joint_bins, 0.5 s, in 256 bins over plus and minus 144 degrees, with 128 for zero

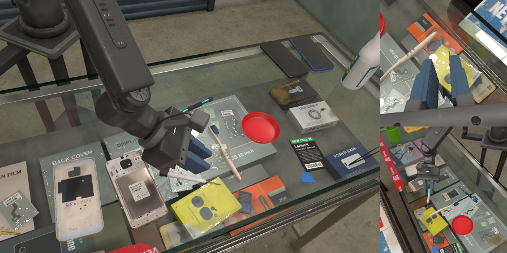R joints 33 45 77 69 38 85, 561 -258 66, 78 18 -60, 22 -97 0, 18. Camera 609 -551 537, -16 60 -79, 92 38 10

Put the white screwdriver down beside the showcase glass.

128 119 134 127 130 130 107
